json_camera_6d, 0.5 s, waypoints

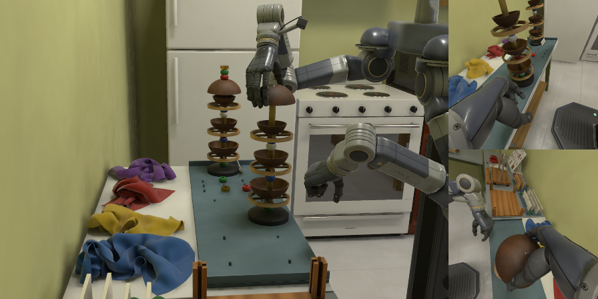R 134 -143 1325, 24 94 24, -52 34 -79, 96, tips 15 -14 122, 21 107 123, 5 109 125, -13 105 122, -28 101 104. L 263 118 1249, 25 78 58, 79 19 -59, 19, tips 15 -23 125, 16 -71 125, 6 -43 74, -10 -40 66, -22 -39 60. Base. Camera 601, 1 -96 -28
{"right": {"position": [0.134, -0.143, 1.325], "rotation": [0.821, -0.067, -0.566, -0.515, 0.339, -0.787], "gripper": 0.096, "thumb": [0.015, -0.014, 0.122], "index": [0.021, 0.107, 0.123], "middle": [0.005, 0.109, 0.125], "ring": [-0.013, 0.105, 0.122], "little": [-0.028, 0.101, 0.104]}, "left": {"position": [0.263, 0.118, 1.249], "rotation": [0.566, -0.600, 0.565, 0.786, 0.187, -0.589], "gripper": 0.019, "thumb": [0.015, -0.023, 0.125], "index": [0.016, -0.071, 0.125], "middle": [0.006, -0.043, 0.074], "ring": [-0.010, -0.040, 0.066], "little": [-0.022, -0.039, 0.060]}, "base": [0.000, 0.000, 0.000]}

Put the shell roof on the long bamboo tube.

{"right": {"position": [0.134, -0.127, 1.329], "rotation": [0.821, -0.067, -0.567, -0.515, 0.338, -0.787], "gripper": 0.092, "thumb": [0.012, 0.008, 0.125], "index": [0.018, 0.094, 0.127], "middle": [0.007, 0.094, 0.127], "ring": [-0.011, 0.094, 0.123], "little": [-0.028, 0.102, 0.104]}, "left": {"position": [0.263, 0.118, 1.249], "rotation": [0.566, -0.600, 0.566, 0.786, 0.187, -0.589], "gripper": 0.019, "thumb": [0.015, -0.023, 0.125], "index": [0.015, -0.071, 0.125], "middle": [0.006, -0.043, 0.074], "ring": [-0.010, -0.040, 0.066], "little": [-0.021, -0.039, 0.060]}, "base": [0.000, 0.000, 0.000]}
